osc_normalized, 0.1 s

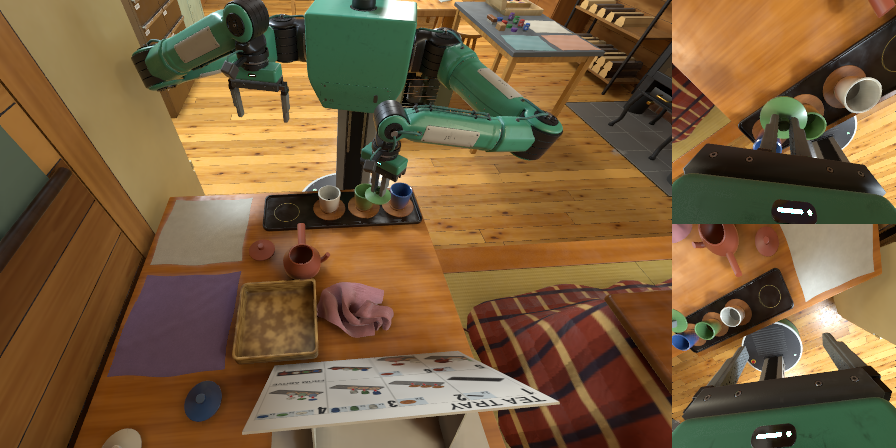R 461 -197 313, 0 0 -100, 0 -100 0, 110. L 505 122 151, 0 0 -100, -50 -87 0, 16. Base. Camera 1134 102 725, -64 -10 -76, -17 98 2

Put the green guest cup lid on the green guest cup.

[0.000, 0.000, 0.000, 0.000, 0.000, 0.000, -1.00, -0.070, -0.037, 0.006, 0.000, 0.000, 0.000, 0.81, 0.000, 0.000, 0.000]
